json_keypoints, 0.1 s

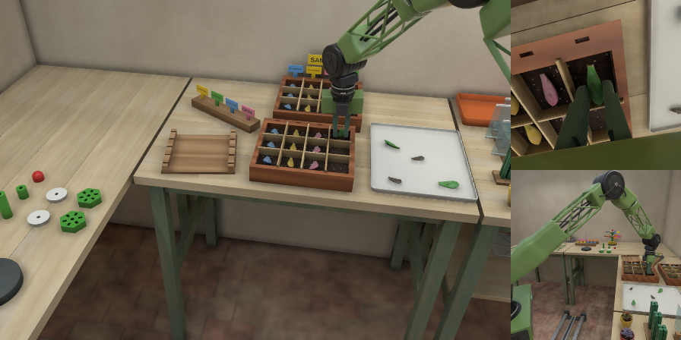R 951 48 54, -3 -5 -100, -55 -83 6, 19. Base. Camera -31 787 831, 72 -35 -60, -43 -90 1
{"arm": {"points": [954.8, 54.2, 173.5, 961.6, 64.0, 52.5, 940.0, 31.4, 55.0]}, "base": [0.0, 0.0, 0.000]}

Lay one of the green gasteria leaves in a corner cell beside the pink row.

{"arm": {"points": [954.7, 54.3, 159.5, 961.3, 63.7, 38.5, 940.2, 31.8, 41.0]}, "base": [0.1, 0.1, 0.000]}
